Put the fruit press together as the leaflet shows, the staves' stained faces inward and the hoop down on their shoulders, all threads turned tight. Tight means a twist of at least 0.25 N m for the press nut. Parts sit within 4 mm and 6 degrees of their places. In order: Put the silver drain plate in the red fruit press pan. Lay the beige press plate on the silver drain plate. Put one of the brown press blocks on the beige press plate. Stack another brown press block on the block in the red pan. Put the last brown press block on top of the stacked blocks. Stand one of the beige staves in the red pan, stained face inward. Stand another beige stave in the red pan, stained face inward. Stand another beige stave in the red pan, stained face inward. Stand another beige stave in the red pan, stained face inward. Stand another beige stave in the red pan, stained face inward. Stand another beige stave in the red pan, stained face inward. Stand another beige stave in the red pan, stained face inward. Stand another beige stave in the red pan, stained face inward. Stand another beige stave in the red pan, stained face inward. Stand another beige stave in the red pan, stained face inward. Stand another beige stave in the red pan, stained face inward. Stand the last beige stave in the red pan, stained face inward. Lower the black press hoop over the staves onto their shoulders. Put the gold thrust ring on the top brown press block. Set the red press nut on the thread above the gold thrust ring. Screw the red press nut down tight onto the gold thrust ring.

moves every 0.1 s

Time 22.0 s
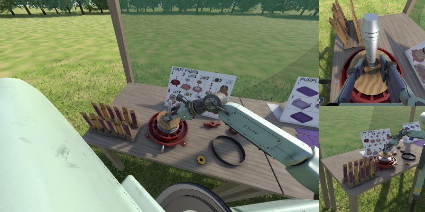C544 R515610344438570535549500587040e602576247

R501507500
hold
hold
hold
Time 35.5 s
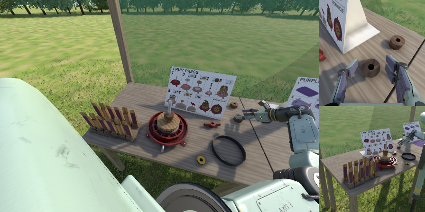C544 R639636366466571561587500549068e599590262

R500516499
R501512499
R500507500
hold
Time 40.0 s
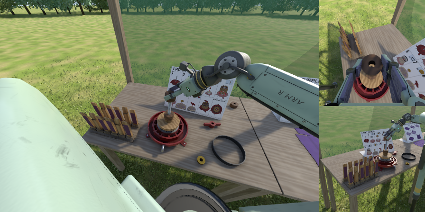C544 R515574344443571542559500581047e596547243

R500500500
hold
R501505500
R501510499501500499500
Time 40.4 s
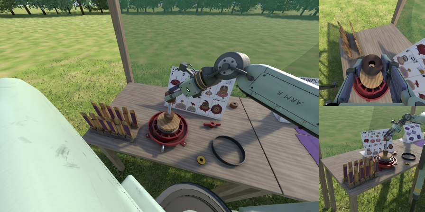C544 R515574344444571542559500581047e596547243

R501513499
R501515499
R501526500
R500536501
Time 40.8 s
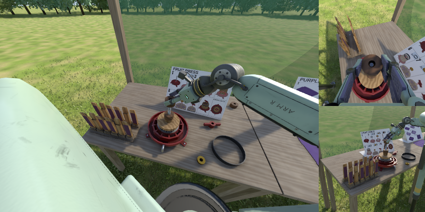C544 R515584344444571542559498581047e597549242

R500541500
R501539500
R501530500
R500518500
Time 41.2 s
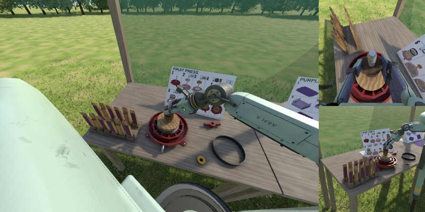C544 R515597344444571543559498581047e599554242

R500508500
hold
hold
R501499500500500500534
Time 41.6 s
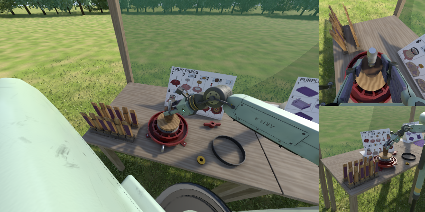C544 R515599344444571542559498581047e599554242

hold
R500497500
R501495500
R510489498
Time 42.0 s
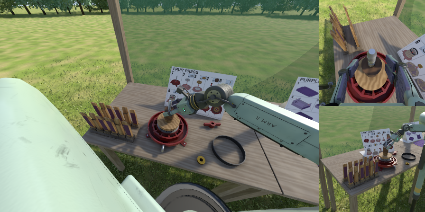C544 R515597343444571542559498581075e599554242

R522482495
R537478494500501500500
R547479495499502500500
R555483498499506500500
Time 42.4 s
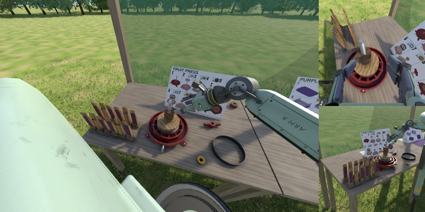C544 R531589341445571544561499579081e599558233

R556488501500510500500e497502473
R559492503500514500500
R559495505500516500500
R560499508500517500500
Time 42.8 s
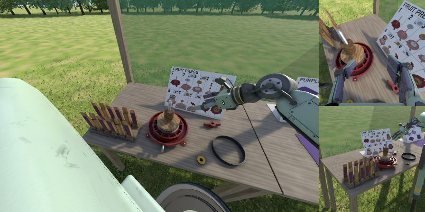C544 R555586343454571554575499566081e598559223

R558503510500517500500
R558505512500517500500
R558507514500517499500
R558508516500517500500
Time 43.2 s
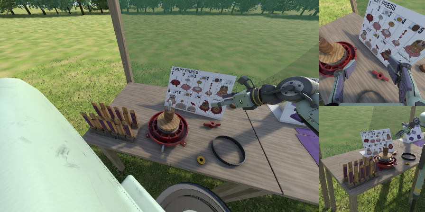C544 R576588347466571562587499549082e597559220

R555510518500516500500
R554512520500517500500
R553514523500517499500e501492514
R551516525500517499500
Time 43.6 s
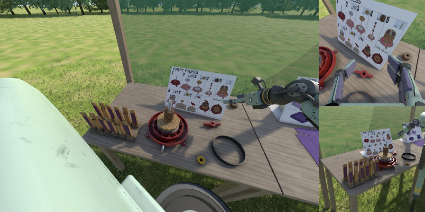C544 R599592355481571568596500527082e598557224

R549516527500516499500
R548517529500517500500
R547519531501517500500
R545520534501517499500
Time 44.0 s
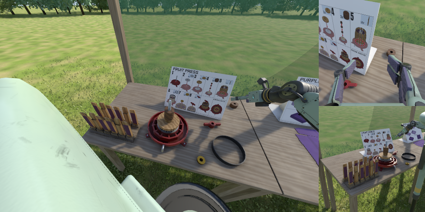C544 R621601368498571570600500502081e599557235

R542522536501517499500
R539523539500517499500
R536524539500516500500
R533526541501513500500
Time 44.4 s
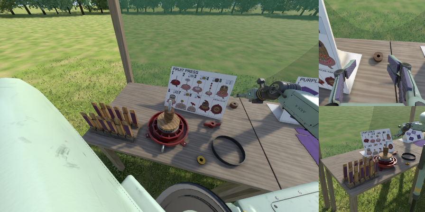C544 R636609381512571569598500482081e599559253

R530529542501510499500
R524534540500506499500
R517537535
R510536524
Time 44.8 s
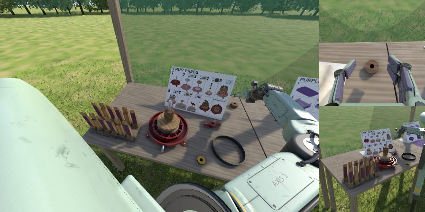C544 R647624397518571568596501473081e596571274

R504530514
R500517506
R499506502
R499500501
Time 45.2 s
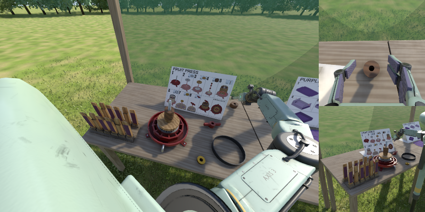C544 R648630400519571568596500473081e595577279

hold
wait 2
R500509501500500500484
R500518501
R500523500
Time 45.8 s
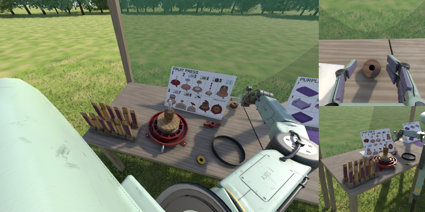C544 R648635400519571568596500473074e594578279

R500519500
R500516500
R500512500
hold
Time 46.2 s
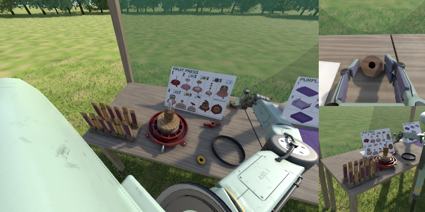C544 R648641400519571568596500473066e594582280

hold
hold
R500500500
R500501500500500500478
hold
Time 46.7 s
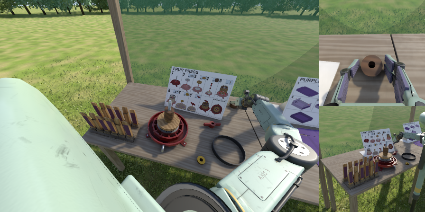C544 R648641400519571568596500473065e594583280

R500500500
hold
hold
hold
